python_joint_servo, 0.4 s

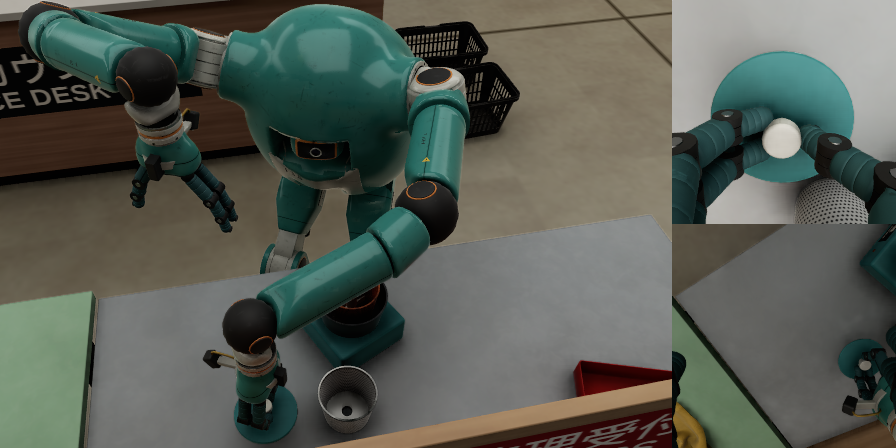R joints 154 59 -88 89 123 -100 -25, 493 -93 1030, 0 0 -100, 0 100 0, 126, tips 0 -75 146, 12 74 147, -12 74 147. L joints 126 38 -92 58 -75 82 -137, 651 73 781, 0 0 -100, -100 4 0, 15, tips 0 17 144, 12 -15 146, -12 -15 146. Torso joints 310. Base. Camera 1041 297 1696, -65 -18 -74, -26 96 0
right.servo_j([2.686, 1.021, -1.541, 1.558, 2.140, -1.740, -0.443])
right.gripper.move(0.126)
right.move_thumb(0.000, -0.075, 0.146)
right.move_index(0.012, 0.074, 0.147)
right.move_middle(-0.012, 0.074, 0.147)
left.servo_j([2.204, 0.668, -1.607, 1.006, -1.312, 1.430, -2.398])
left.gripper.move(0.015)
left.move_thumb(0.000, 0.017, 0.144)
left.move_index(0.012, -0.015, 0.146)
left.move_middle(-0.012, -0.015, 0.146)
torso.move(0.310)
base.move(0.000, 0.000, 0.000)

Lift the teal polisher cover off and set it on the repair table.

left.servo_j([2.153, 0.644, -1.611, 0.981, -1.340, 1.377, -2.446])
left.gripper.move(0.000)
left.move_thumb(0.000, 0.004, 0.139)
left.move_index(0.012, -0.005, 0.143)
left.move_middle(-0.012, -0.005, 0.142)
